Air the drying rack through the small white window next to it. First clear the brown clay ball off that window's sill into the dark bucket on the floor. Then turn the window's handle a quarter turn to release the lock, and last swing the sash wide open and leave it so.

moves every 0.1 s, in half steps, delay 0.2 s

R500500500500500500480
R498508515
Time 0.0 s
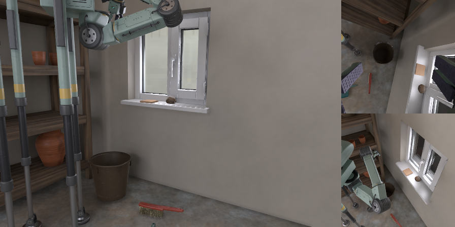C511 R417448597470584545526462589120e497442521

R496522537500502500500
R496540561502508501500
R496552580505514503500
R497558590508522507500
R499562595509530508500
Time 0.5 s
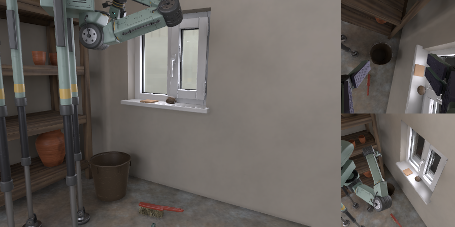C511 R416454606471584546530462588100e497441524

R502564593511534509500
R507564589513536510500e491472527
R514566585513536510500e498494546
R516566582513536510500e501508559
R521566578513538510500e501508559
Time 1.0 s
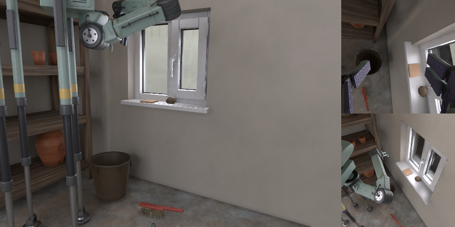C511 R417471631480578560556459572100e495435532

R526566569511538509500e499506556
R531564561511538509500
R537564555513538510500
R545564549513538510500
R551562543511538509500
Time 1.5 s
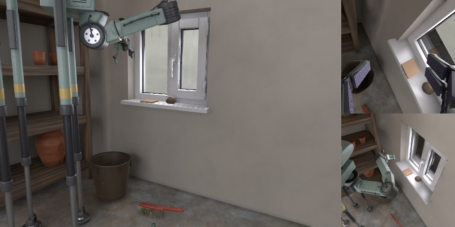C511 R423489650495570571580460545100e495437547

R558558535511538509500
R565556528511538509500
R569554521510538511500e508552507
R573550514510538511500e504542500
R575546508511538509500e510544492
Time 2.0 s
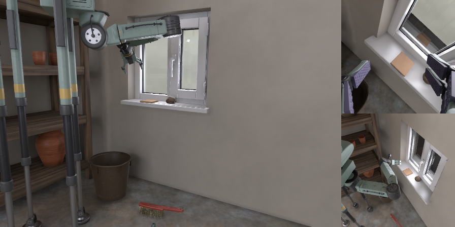C511 R439505660514564576593465512100e498451555

R576544506511536509500e509550489
R574544505511536509500
R577546504511538509500
R577548504509538508500
R577548504508536510500e498554496
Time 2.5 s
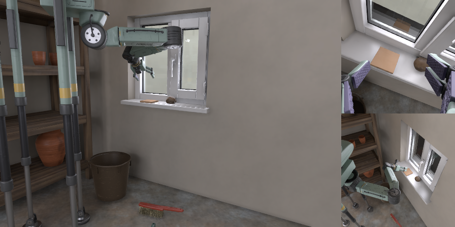C511 R458517662534559573594475477100e500465553

R575550508510536511500e496552500
R574552510511536509500e493550508
R572558513509532508500
R572566516506526506500e492546505
R560566517505516503500e494510517
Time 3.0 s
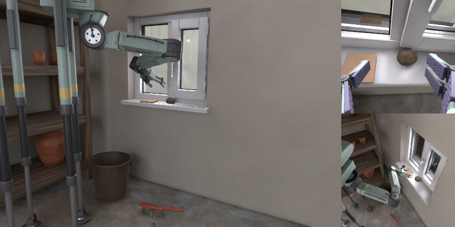C511 R479531664553556564582486445100e499480553

R535554516502506501500e498476527
R517534510e499470525
Re500482512
hold
hold
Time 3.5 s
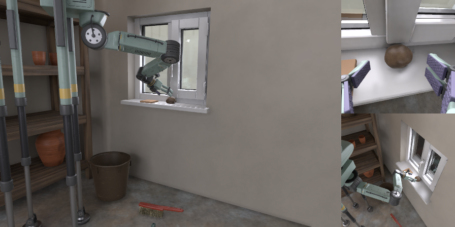C511 R490545668558556560576490436100e498481557

R501502503
R513514513e498502508
R526526523500500500497e496502514
R535534531e493504524
R536534533500500500496e492506525
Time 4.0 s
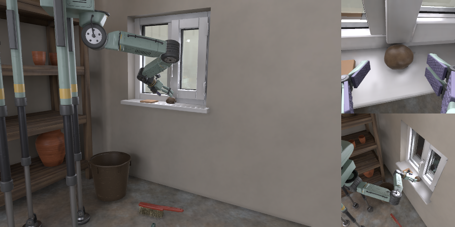C511 R492547670557556559576490436100e498481558

R532530531e492504525
R524524526500500500467e493504519
R514514515e495504511
R506506506e498498508
Re500500500
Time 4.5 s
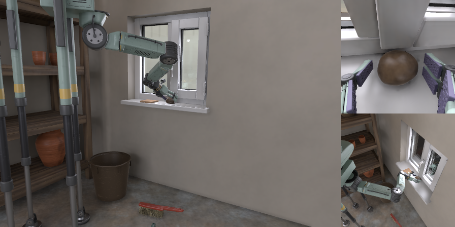C511 R500555678558556559576490436088e496482565

hold
hold
hold
hold
R487482487502500501490
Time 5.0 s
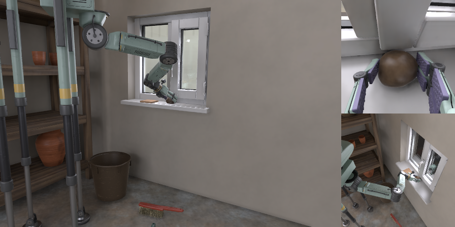C511 R501555678558556559576489436066e495482565

R471464471502500501490
R451450457500500500490e512468477
R433450445e510468480
R416470442e503488490
R407494441e498486511
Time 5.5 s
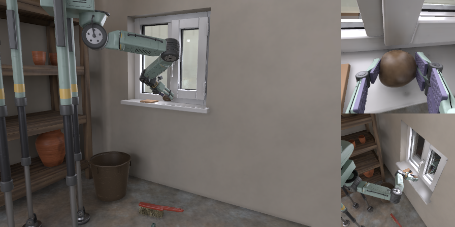C511 R491546669557557559576490436061e498477560

R402514445e490464543
R403526448500500500506e479456569
R405542456e465472589
R409556466e454492599
R415568474e449516595
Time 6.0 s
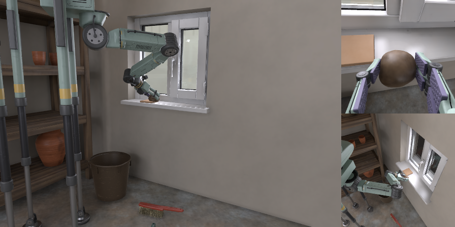C511 R468549656557556560576490436061e496471567

R417576478496498502500e445530586
R420580482489494507500e455538562
R422578483480488514500e470540533
R418584481475484518500e478542522
R420580482474482519500e482538515
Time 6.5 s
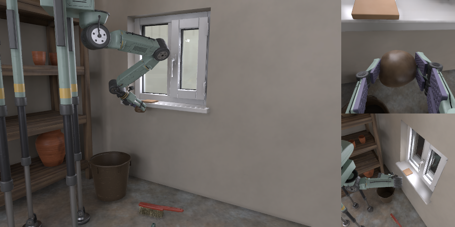C511 R446569649553561558579489439061e483476590

R418580481473482521500e479536515
R420578482473482521500e475534518
R420580482471482520500
R421580480471482520500
R427580482473482521500e470536515
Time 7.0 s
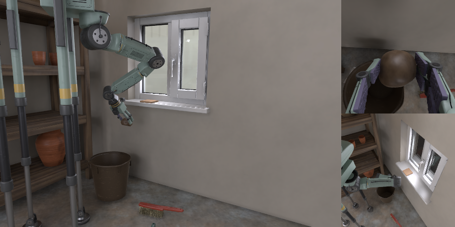C511 R424591644532582547589491455061e476487596

R430588484473480521500e467538515
R439594484473480521500e463542515
R448598485474482519500e462544512
R461598491478484517500
R474594493480488514500e470564489
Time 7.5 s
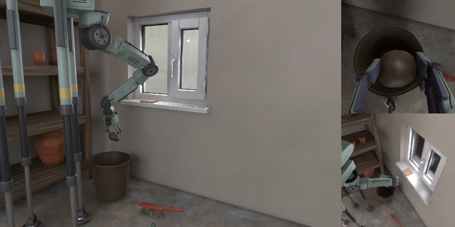C511 R406616640509596527596499473061e467498600

R487576494488492509500
R493558496
R498528499
R500508500500500500500
hold
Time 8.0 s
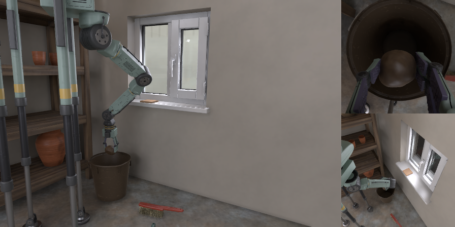C511 R400637638499599516598504481061e458512599

hold
R501496498
hold
R500502500
R500512500e500512500
R500526500e503526499
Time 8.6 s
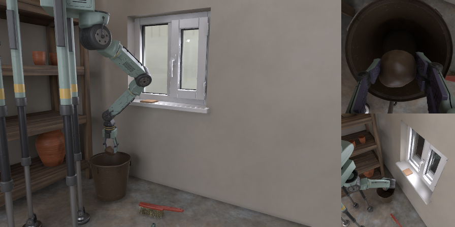C511 R400637638499599516598504480061e458513598

R500538500e503538499
R500546500e498546499
R500552500e497548498
R500546500e498544499
R500538500e502540501
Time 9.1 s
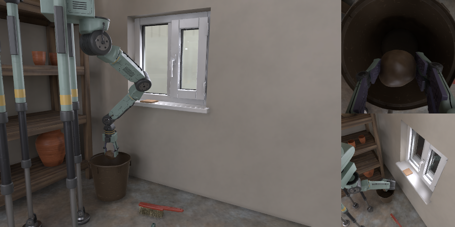C511 R400646638499599516598504481061e458521598

R500538500e503540499
R500540500e503540499
R500540500e502540501
R500540500e502540501
R498540499e502542501
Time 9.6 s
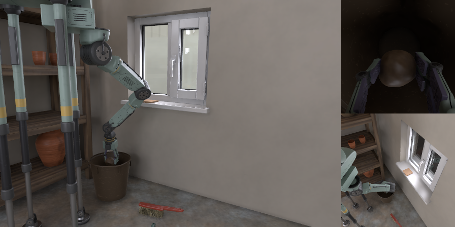C511 R400658638499599516598504480061e457533598

R500538500e503540499
R500528500e506532501
R502514501e506520501
Re502506501
hold
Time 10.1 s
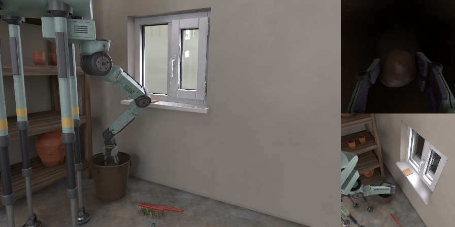C511 R400669638499599516598505481061e458544598

hold
hold
R500502500
R501522498
R503546499
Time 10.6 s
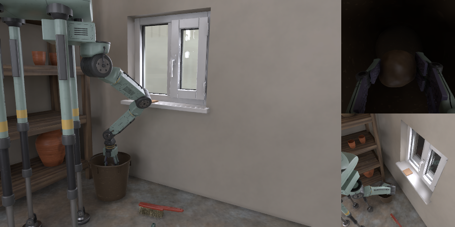C511 R400669638499599516598504481061e458545598

R504572498e473560472
R504588498e461572467
R502596497e445566476
R502594501e435564472
R500582500e436562466
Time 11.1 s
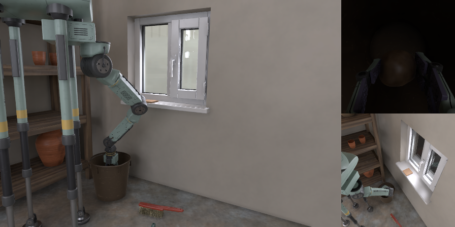C511 R401684638499599515598504480061e452556594

R500568500
R500554500
R500544500500500500529
R500526500
R500508500
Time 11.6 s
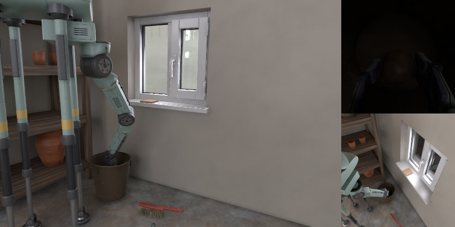C511 R401705638499599515598504481061e434570588

hold
R500502500
hold
hold
hold
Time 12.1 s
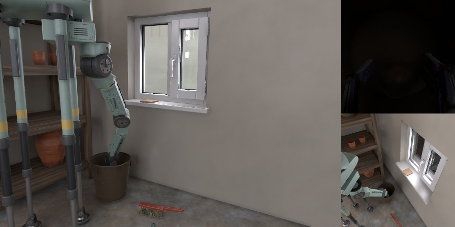C511 R401708638499599515598504480090e429572587

hold
R500474500
R500446500
R501418503
R500402500500500500500
R503394499e585440514
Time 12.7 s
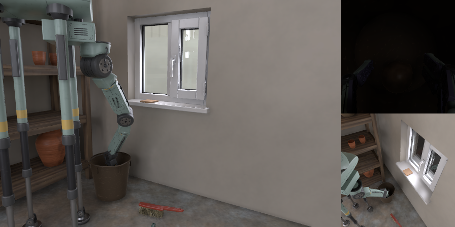C511 R401703638499599515598504480090e437569588

R501390498e576436513
R500392500e564440511
R500390500e558440509
R500392500e550438509
R500392500e544438508
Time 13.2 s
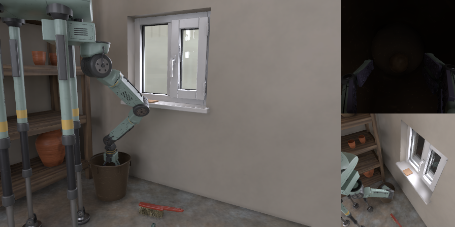C511 R401675638499599516598504480090e458554591

R502392501e541438506
R503392502500500500500e540438503
R511390505507502497500e543440495
R522392506514502497500e545438488
R534396509519502495500
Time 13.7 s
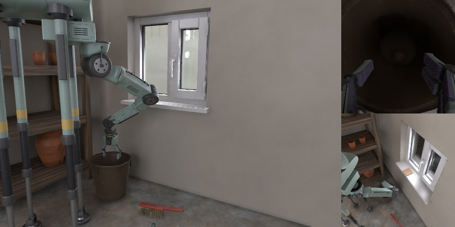C511 R402646638499599516598505480090e471537592

R542398512521504492500
R548404513521504492500
R555406517523502493500e543438463
R561408518523504493500e542438458
R564412518523504493500e538442453
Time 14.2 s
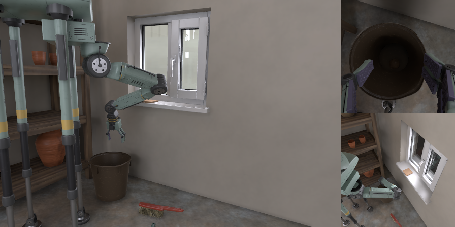C511 R411618640505594533598503478090e483522586

R567412517524504491500e538446446
R569412518524504491500e536446440
R569412518524504491500e533444438
R567416517523502493500e527448437
R569412518526502492500e523448432
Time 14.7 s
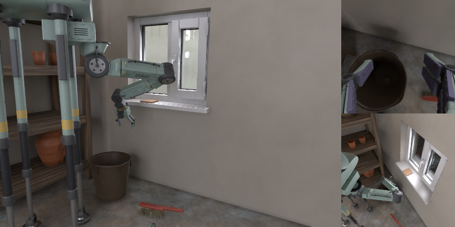C511 R429594645512584552597501476090e494506572

R567414517525504494461e518452431
R567416517523504493500e513460433
R569414518523504493500e512458430
R569412518524504491500e508458432
R567412517521504492500
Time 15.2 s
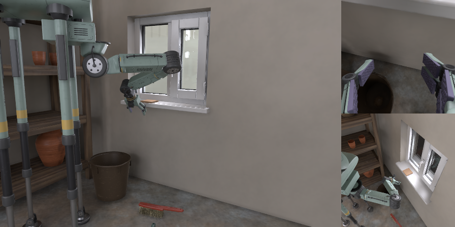C511 R446571650519570569596501473085e499493554

R565418516515502495500
R568416515
R566416514503500499500e488450446
R565416516e492470448
R567414517e493480454
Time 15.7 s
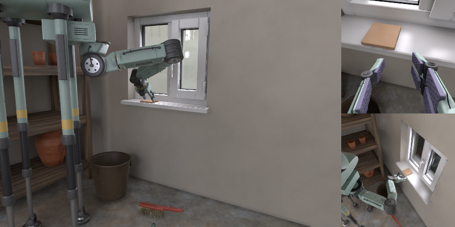C511 R465548654524558578596500471051e499480537

R567414517e492482463
R567416520e491478473
R565420523e494486487
R566422533e498490503
R563430543e506508518
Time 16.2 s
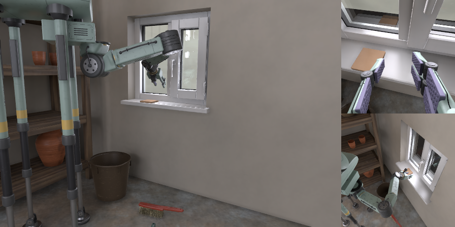C511 R483525659524558578596500471051e497472527

R552446550e507512535
R537466551501500498485
R527476549
R516488543
R508498526
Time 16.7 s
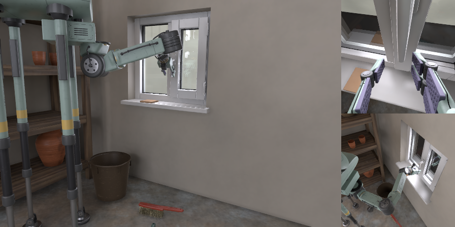C511 R498508670524558578596500471050e497472533

R502500508
hold
hold
R502502497500500500464
R505504496
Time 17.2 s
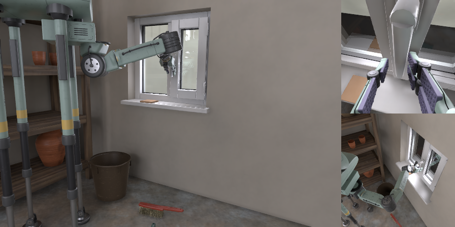C511 R500506676524557578596500471036e497472538

hold
R501500498
R507500497495500492500
R511498493491500483500
R522498487487502476500e498494508
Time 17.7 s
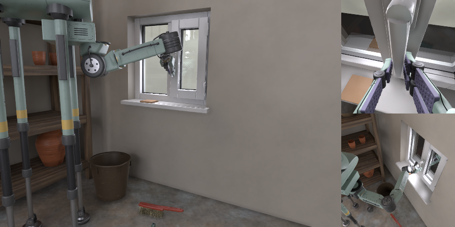C511 R501507675524557578596500471017e497473538

R532496482482502468500e498494508
R543494479479502461500e498498511
R547490477477504458500e497492512
R547486477476504455500e498496515
R547484477476504455500e496490514
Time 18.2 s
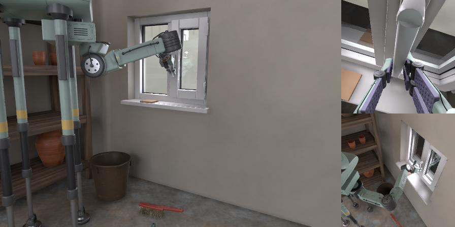C511 R503507674534560573594479473019e497472540

R544480478478504456500e497494512
R544476478476504455500e493484515
R541472478478504456500e491478515
R540470480478504456500e494486517
R537466481477504453500e492482516
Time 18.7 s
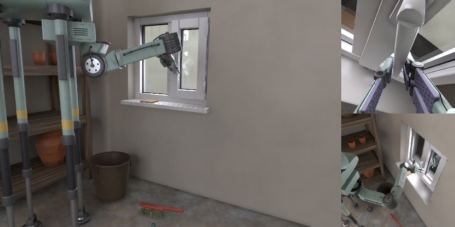C511 R509504670553558562582446480019e497472544

R536464482479504454500e492484516
R533462485478504456500e492486516
R530458485478504456500e491480515
R527456486479504454500e494490517
R524454487479502454500e492488516
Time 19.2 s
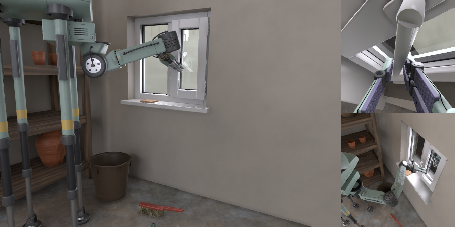C511 R515499667570548553560421493019e496470548

R521454489480502455500e487474513
R520452491480502453500e485466514
R516452493479502454500e491482515
R512450496479502454500e493488515
R509452496480500455500
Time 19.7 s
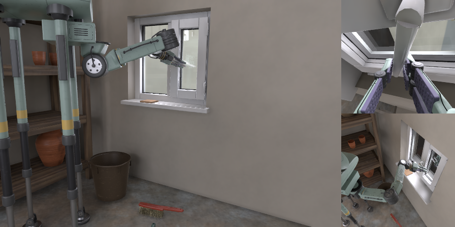C511 R518493665583532545532406508019e494467551

R507452497480500455500
R504456498483500462500e488476509
R503456499488500469500e494490506
hold
R501468498498500485500
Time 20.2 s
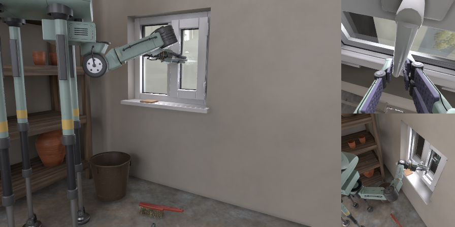C511 R519486665590514541505403524019e492464554

hold
hold
R500474488502492492500
R497482475506482501500
R497488458509472508500
R497492451509468508500
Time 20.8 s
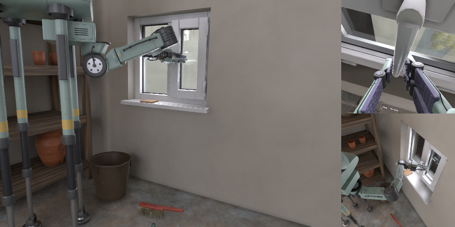C511 R519485664590513542502403525019e492464553

R500494446506464501500
R501494444501462498500
R506496443500464500500e491538375
R508494444501466498500e489556383
R513494444501466498500e479544389
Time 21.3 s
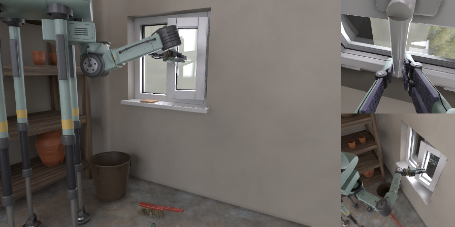C511 R518485653570517569503402521016e495469523

R516496447501468498500e466514405
R520496447500468500500e460498415
R522496448501468498500
R526496450501468498500
R531496453501468498500
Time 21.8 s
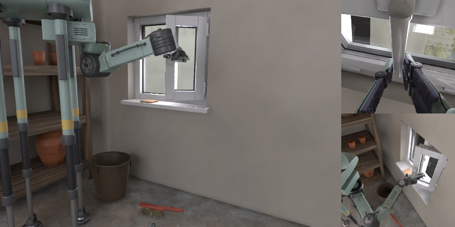C511 R521485640542517589496402521016e488476495

R535494454499470497500
R539494456500470496500e474436524
R542492458502470497500
R544492461502470497500e520506524
R545492464502470497500e535528523
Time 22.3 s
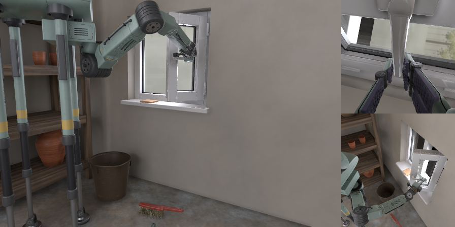C511 R528485629509517598490402518016e476453494

R545492469502472497500
R538492476504478498500
R529494483504488498500
R518494490503496499500
hold
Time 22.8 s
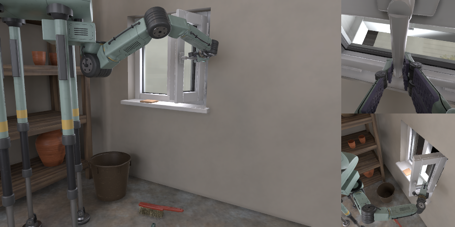C511 R538485621478517596485402514016e484458503

hold
hold
R508500495501504498540
R508498491501504498540
R507496476501502498540
